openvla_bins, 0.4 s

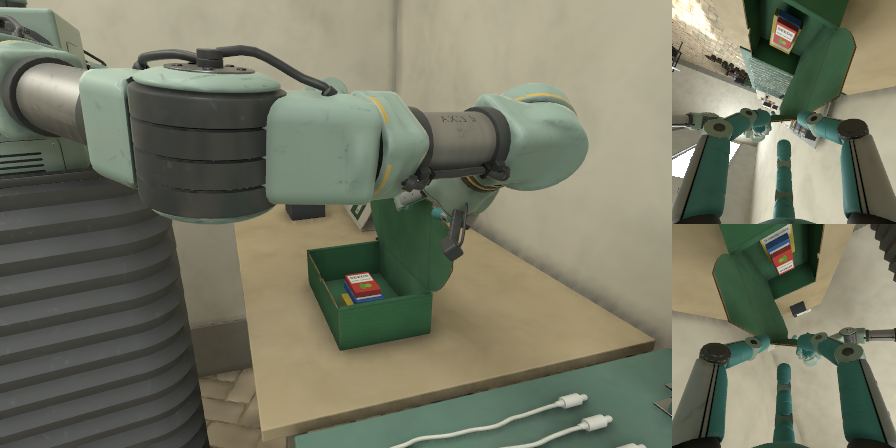R 129 -36 612, -20 18 96, -70 -71 -2, 37, tips 0 -27 147, 23 13 147, -23 13 147. L 44 -142 911, 26 74 -62, 50 45 74, 37, tips 0 26 146, 23 -13 146, -23 -13 146. Base. Camera 441, -3 -94 -34

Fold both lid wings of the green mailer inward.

137 132 119 119 83 3 68 128 128 128 128 128 128 128 128 128 131 124 141 187 236 77 67 128 128 128 128 128 128 128 128 128 128 128 128
